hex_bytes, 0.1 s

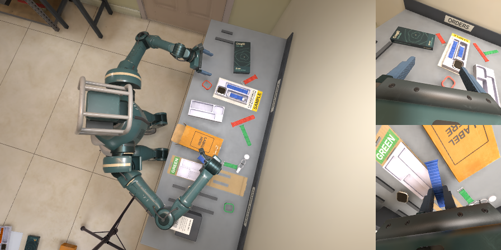R 111 1146 -10, -1 100 1, 71 0 71, 23. L 126 1100 553, 82 57 -8, -9 0 -100, 110. Base. Camera 1243, 0 98 18, 100 0 0

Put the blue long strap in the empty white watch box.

8CB8DD80C80180477CD30800800800800800800000800800800
